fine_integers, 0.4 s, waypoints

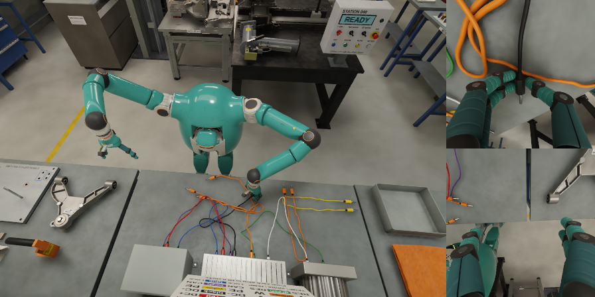R 345 -381 1145, -1 -1 -100, 0 -100 1, 126, tips 0 -75 146, 12 74 147, -12 74 147. L 346 272 837, -7 8 -99, -72 -70 0, 14, tips 0 15 146, 12 -16 146, -12 -15 147. Base. Camera 879 150 1972, -59 -5 -80, -8 100 0
34514,-38058,114494,31340,20,-138,12610,0,-7494,14556,1151,7371,14671,-1152,7372,14670,34560,27198,83728,-28504,12028,1453,1383,0,1530,14552,1151,-1615,14585,-1151,-1513,14714,0,0,0

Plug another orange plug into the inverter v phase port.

34560,-38033,114531,31337,20,-132,12610,0,-7487,14559,1152,7360,14675,-1151,7360,14675,34420,27262,83753,-28533,12055,1567,999,0,1157,14452,1152,-1322,14700,-1152,-1361,14604,-1,0,0
